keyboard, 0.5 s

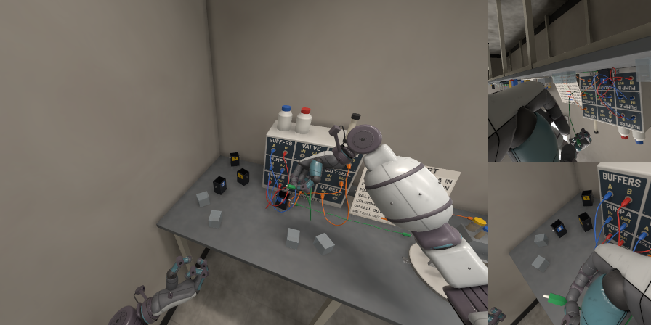R 175 427 440, -54 66 -52, -26 45 85, 0, tips 25 48 133, 28 64 136, 9 54 88. L -161 601 302, 38 -71 59, -86 -51 -7, 7, tips 24 -39 133, 26 -77 135, 9 -54 93. Base. Camera 1536, 0 58 82, 100 0 0

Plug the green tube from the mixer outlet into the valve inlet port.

R> d36 r25 w22 k8 e18 j2
